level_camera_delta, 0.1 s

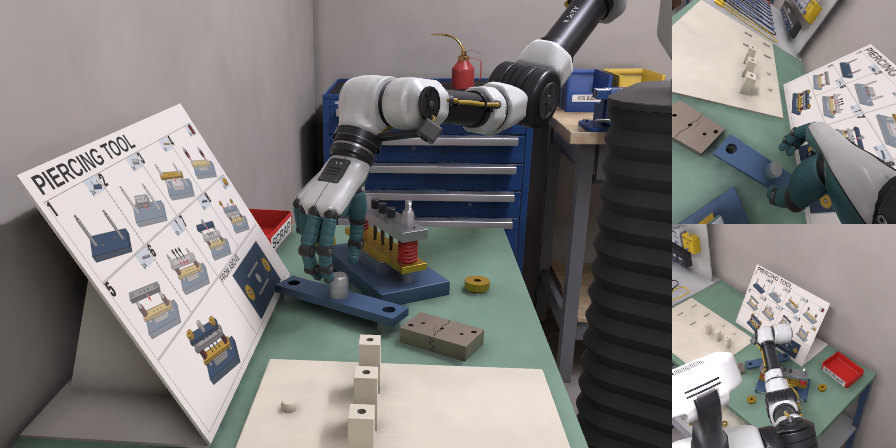R -2 330 834, 1 100 0, -58 0 -81, 52, tips 15 13 124, 23 81 126, 6 81 125, -10 40 66, -22 39 59. Base. Camera 1263, -1 31 95, 100 2 0

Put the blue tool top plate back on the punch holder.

R500502500500500500501t500499501i500500500m500500500r500500500l500500500
